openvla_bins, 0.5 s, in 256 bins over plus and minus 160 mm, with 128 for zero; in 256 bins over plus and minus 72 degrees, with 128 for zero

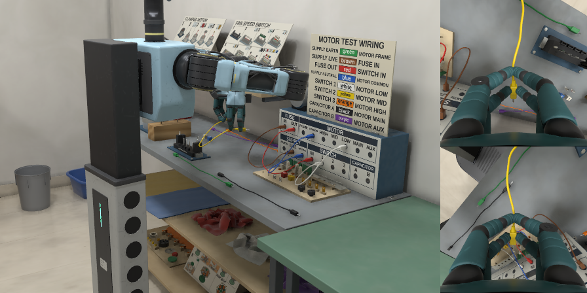R 57 -71 1902, -1 96 27, 18 -27 95, 0, tips 18 -4 130, 19 5 130, -19 10 131, -19 -12 131. L 19 -115 2086, -1 96 28, -79 -18 59, 0, tips 18 4 131, 19 -6 132, -19 -10 130, -19 11 130. Base. Camera 1437, 1 -96 -27

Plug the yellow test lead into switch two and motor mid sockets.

187 106 138 129 67 111 0 128 128 128 128 128 128 128 128 128 128 128 128 141 114 85 128 145 132 1 128 128 128 128 128 128 128 128 128 128 128 128 128 128 128
